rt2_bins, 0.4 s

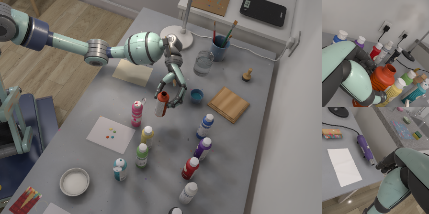R 589 18 1038, 0 0 -100, 100 0 0, 96, tips 15 -12 123, 21 106 124, 4 106 125, -13 107 122. L 422 683 925, 48 -77 -42, -85 -53 0, 35, tips 16 -20 124, 20 -70 125, 4 -70 125, -13 -66 121. Camera 898 395 1722, -47 28 -83, 35 93 11

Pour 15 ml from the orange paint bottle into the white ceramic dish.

0 128 128 128 128 128 128 0 128 128 128 128 128 128 128 128 128 128 128 128 140 112 195 129 128 128 202 128 128 128 128 128 128 128 128 128 128 128 128
